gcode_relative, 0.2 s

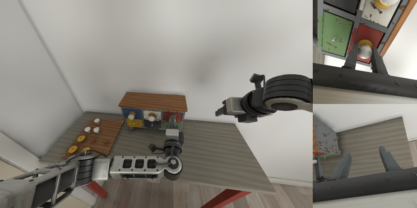R 471 -216 236, 56 2 -83, 5 -100 0, 62. L 485 -7 147, 100 4 0, -1 12 99, 29. Base. Camera 125 14 527, 78 12 -62, 16 -99 0

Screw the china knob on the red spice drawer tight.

T2 G91 G1 X-0.5 Y0.0 Z0.0 A23.5 B1.2 C0.3 S23.3
